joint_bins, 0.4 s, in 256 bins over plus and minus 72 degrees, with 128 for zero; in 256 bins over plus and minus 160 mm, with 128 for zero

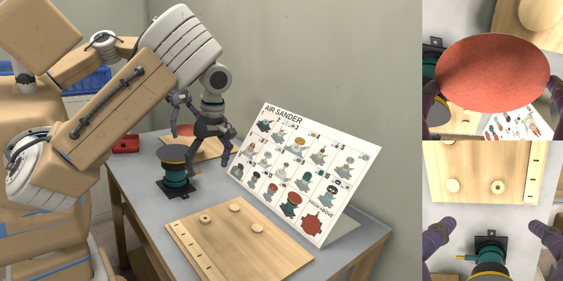R joints 145 23 -122 101 -72 43 -17, 390 -225 175, 0 1 -100, -100 2 0, 84, tips 0 -51 146, 0 50 146. L joints 125 9 -113 69 -62 38 -6, 504 79 152, 10 -33 -94, 97 26 1, 120, tips 0 69 146, 0 -68 147. Torso joints 369. Base. Camera 39 -721 524, 53 74 -41, 83 -56 5

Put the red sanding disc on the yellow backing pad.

128 128 128 128 128 128 128 170 128 128 128 128 128 128 131 121 143 145 127 124 138 214 128 128 128 128 128 128 128 128 128 128
